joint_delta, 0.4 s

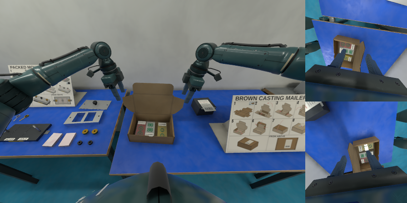R joints 108 34 -106 83 112 -79 -42, 526 -143 239, 0 17 -99, -100 3 0, 60. L joints 88 38 -76 81 94 -96 -48, 533 187 239, -1 -17 -99, 100 -3 0, 61. Torso joints 390. Base. Head 2 40. Camera 114 4 548, 76 3 -64, 4 -100 0

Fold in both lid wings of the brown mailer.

R444456502424481520468500 L467453489426469534466500 B500500500
